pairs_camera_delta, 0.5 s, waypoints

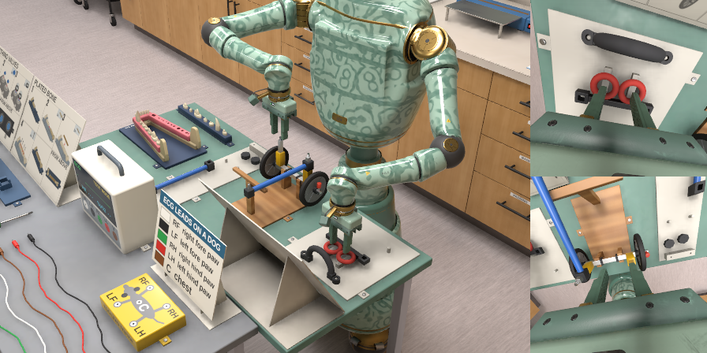R 44 -136 1949, 2 83 55, -62 -42 66, 37. L 209 189 1764, 2 83 56, -62 -43 66, 42. Base. Camera 1202, -2 -83 -56

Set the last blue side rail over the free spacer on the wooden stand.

R: position x=-112 y=-7 z=+85 rotation rx=+0.4 ry=-0.2 rz=+0.2 | L: position x=+0 y=+0 z=+0 | base forward=+0 left=+0 turn_left=+0.0
